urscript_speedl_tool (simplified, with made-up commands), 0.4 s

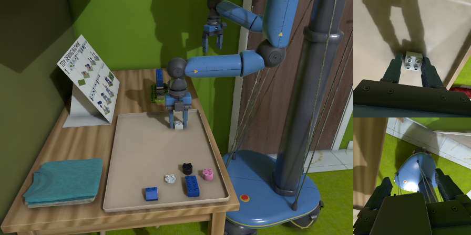R 182 416 1414, 0 100 -1, 78 0 62, 94. L -3 551 880, 0 100 0, 99 0 10, 41. Base. Camera 574, -1 51 86, 100 2 0

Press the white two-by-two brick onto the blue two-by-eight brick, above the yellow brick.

right: speedl(in_tool([0.000, 0.000, 0.000, 0.00, 0.00, 0.00]), a=5)
right: rq_move(0)
left: speedl(in_tool([0.000, 0.000, 0.000, 0.02, -0.01, 0.00]), a=5)
left: rq_move(251)
set_base([0.000, 0.000, 0.000])
